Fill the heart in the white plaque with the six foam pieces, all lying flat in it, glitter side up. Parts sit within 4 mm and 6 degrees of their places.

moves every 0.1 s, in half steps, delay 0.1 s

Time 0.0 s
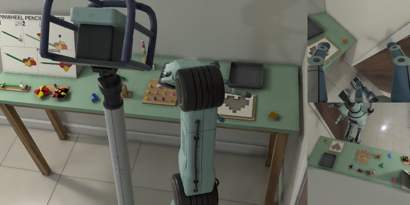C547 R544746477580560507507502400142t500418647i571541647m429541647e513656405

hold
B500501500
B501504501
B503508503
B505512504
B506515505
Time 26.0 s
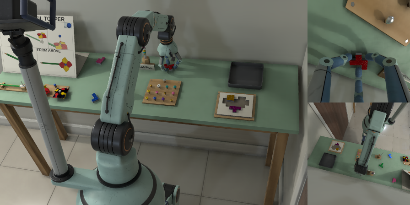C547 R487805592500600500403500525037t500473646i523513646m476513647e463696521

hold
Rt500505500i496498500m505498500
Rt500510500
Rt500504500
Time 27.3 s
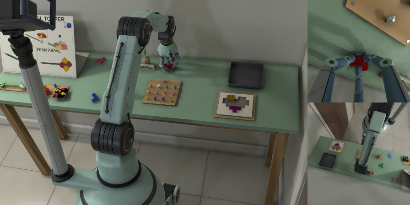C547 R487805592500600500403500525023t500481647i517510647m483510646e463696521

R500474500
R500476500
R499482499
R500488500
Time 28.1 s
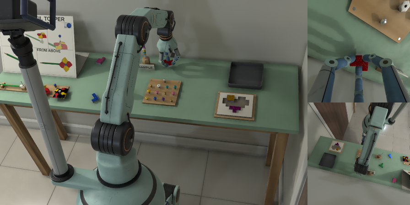C547 R487798592500600500403500525023t500481647i517510647m483510646e463693520

R507484490511502497500
R523478472528506489500
R541478450544510482500
R559480426550514477500
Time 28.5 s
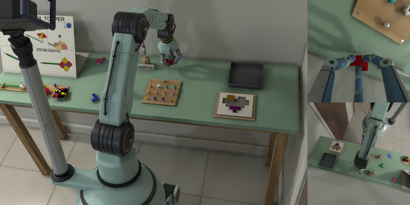C547 R491795588506599515404502529023t500481647i517510647m483510646e462686514

R572486414543518478500
R578492414522518485500
R581498414503520492500
R581502417496520496500
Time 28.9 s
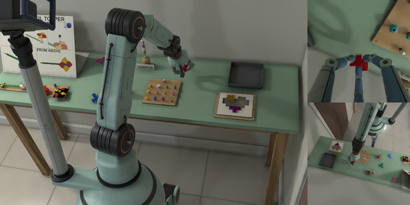C547 R507792570522590536409506541023t500481647i517510647m483510646e462672497

R582502415494520497500
R582500412493520496500
R581500414493520496500
R582502415493520498500
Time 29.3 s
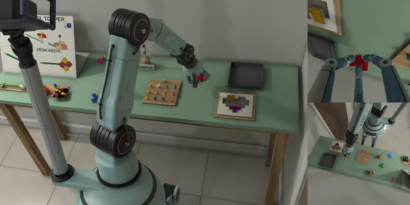C547 R524792551530591530416510554023t500481647i517510647m483510646e465670492

R585504413489522503500
R582510418476522521500
R579518427464520540500
R563522445465516545500
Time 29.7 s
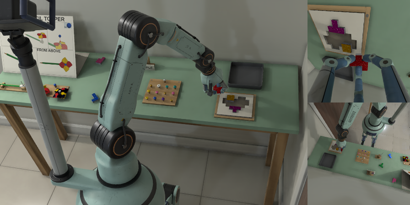C547 R541794533523596514425509565023t500481647i517510647m483510646e473671489

R543524461472512540500
R523520481484506524500
R509514495494502508500
R500510500
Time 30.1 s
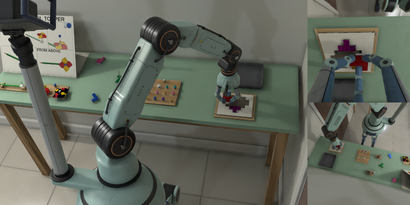C547 R548798525500600497428502570023t500481647i517510647m483510646e488682492

hold
R500502500
hold
hold
hold
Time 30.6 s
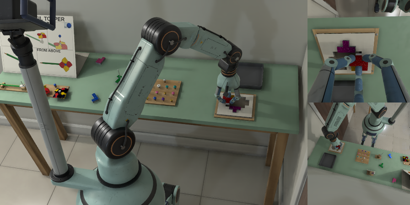C547 R548799525500600496428502570023t500481647i517510647m483510646e489683493

R500502500499500501500
R500504500
R501506501
R500506500
R500506500
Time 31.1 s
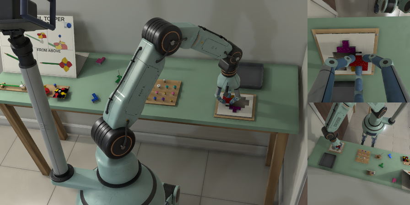C547 R548800525499600496428502570023t500481647i517510647m483510646e489683493

R500504500
R500502500
hold
hold
Rm501500500
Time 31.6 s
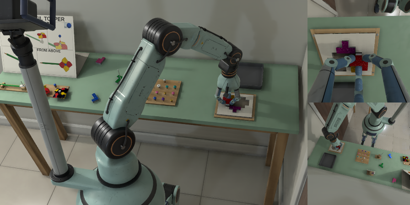C547 R548801525499600496428502570023t500481647i517510647m483510646e490684493

Rm501500500
Rt500498500i502501500m498501500
Rt500495500i504502500m496502500
Rt500495500i505503500m496502500
